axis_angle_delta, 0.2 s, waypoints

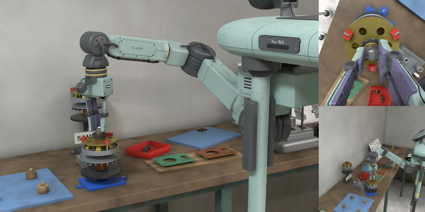R 581 333 984, 0 0 -100, 91 42 0, 21. Base. Camera -822 1003 1377, 83 -52 -21, -54 -84 -3

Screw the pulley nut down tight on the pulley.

position: -0.1 0.0 0.0; rotation: 0.00 0.00 -1.00 30.0; gripper: 1.0
base: -0.1 0.0 0.0
